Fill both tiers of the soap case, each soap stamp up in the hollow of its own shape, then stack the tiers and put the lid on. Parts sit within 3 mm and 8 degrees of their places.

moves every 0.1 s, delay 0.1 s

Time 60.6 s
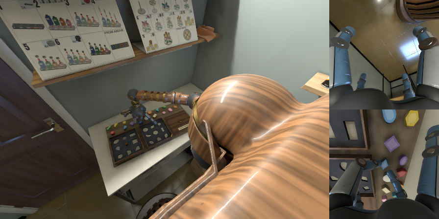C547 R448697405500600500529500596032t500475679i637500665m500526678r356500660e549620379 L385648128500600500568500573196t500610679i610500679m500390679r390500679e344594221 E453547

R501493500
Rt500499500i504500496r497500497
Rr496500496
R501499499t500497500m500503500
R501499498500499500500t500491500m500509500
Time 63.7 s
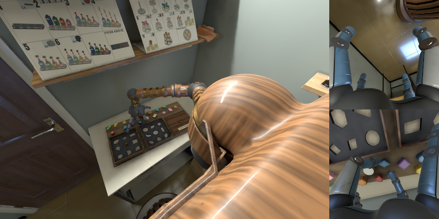C547 R447698405500600500415500553044t500468679i643500661m500532679r354500657e548607386 L385648128500600500568500573196t500610679i610500679m500390679r390500679e344594221 E453547

Ri501500499
R501501500t500503500m500498500
R501510499500499500500t500505500m500496500
R501517499t500505500m500496500e495506498
R501515500t500505500m500496500e495504499
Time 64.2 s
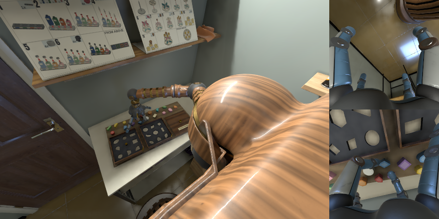C547 R447700405500600500415500553039t500472679i644500659m500530679r354500657e548608385 L385648128500600500568500573196t500610679i610500679m500390679r390500679e344594221 E453547

R501509500t500505500m500495500
R501504499t500505500
Rt500505500m500495500
Rt500505500m500495500
Rt500503500m500498500
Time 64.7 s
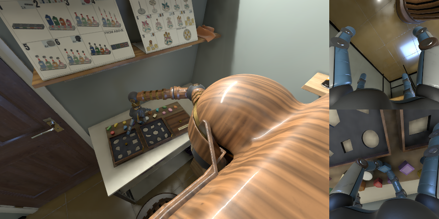C547 R447705405500600500415500553024t500480679i644500659m500524679r354500657e547610385 L385648128500600500568500573196t500610679i610500679m500390679r390500679e344594221 E453547

Rt500501499i501500499m500499499r502500502
Rr503500503
Rt500500499i500500499r503500503
Rr503500502
R501498499i501500499r501500500
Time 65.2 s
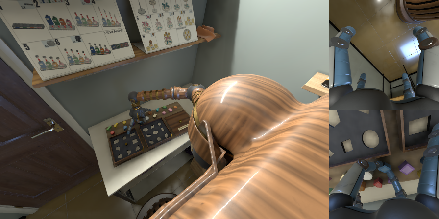C547 R447705405500600500415500553023t500480679i642500661m500523679r356500659e547610385 L385648128500600500568500573196t500610679i610500679m500390679r390500679e344594221 E453547

R501492499r501500500
R501484500t500501499
R501477500r501500501
R502473499500499500500
R507474497500494500500t500501500
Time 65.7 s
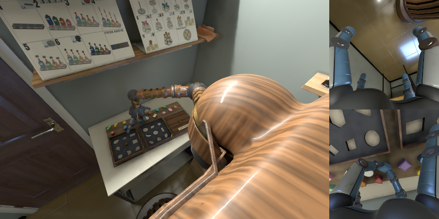C547 R447699405500600500415500553023t500480679i640500663m500523679r358500661e548607386 L385648128500600500568500573196t500610679i610500679m500390679r390500679e344594221 E453547

R514480494499487500500m500498499e512485503
R529489490499473500500e525483501
R542497485500461500500e537484497
R548499482500456500500e541483494
R546500482499457500500e538481493
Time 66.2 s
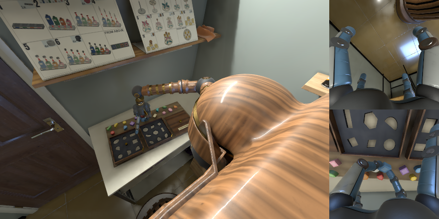C547 R460690400500600501401500515023t500480679i640500663m500523679r359500661e562598386 L385647128500600500568500573196t500610679i610500679m500390679r390500679e345594221 E453547

R533508487499469500500e524489494
R519515493499483499500e510500496
R508516497499493499500
R502514499
R500511499500500500500
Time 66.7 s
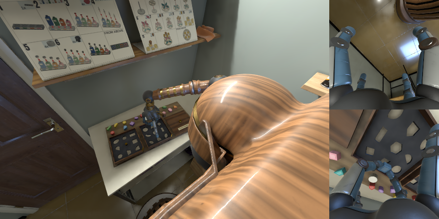C547 R474696395499600500406500465023t500480679i640500663m500523679r359500661e574595383 L385648128500600500568500573196t500610679i610500679m500390679r390500679e344594222 E453547

R501508499
R501504499
R501501499
R500500499
hold
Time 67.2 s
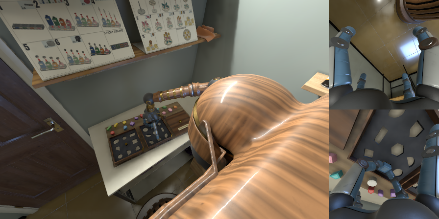C547 R475700395500600500406500465023t500480679i640500663m500523679r359500661e574597382 L385648128500600500568500573196t500610679i610500679m500390679r390500679e344594221 E453547

hold
hold
R501501499500501500500
R500504499500502500500
R500505500
R500505500
